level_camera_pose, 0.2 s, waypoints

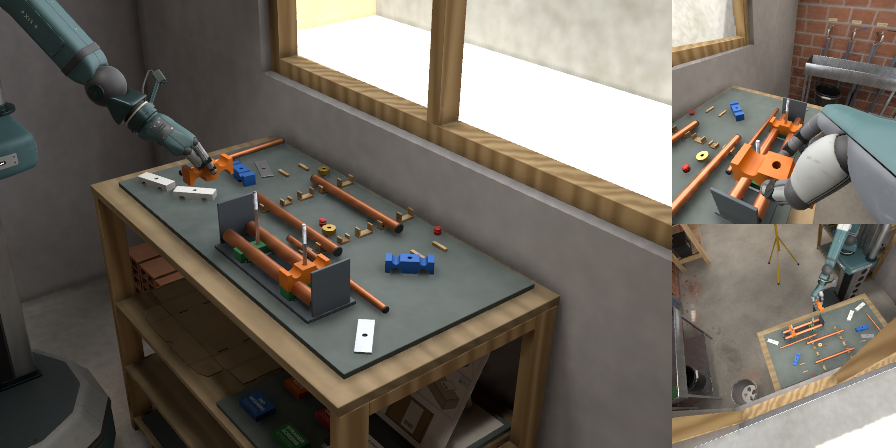R -256 642 1437, 47 81 36, 61 0 -79, 14, tips 15 26 124, 15 66 125, 7 44 63. Base. Camera 853, 0 47 88, 100 1 0
R436661609547581536561500421014t500500500i500500500m500500500 B500500500

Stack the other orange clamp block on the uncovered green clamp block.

R449662606547581536561500421000t501511498i501489497
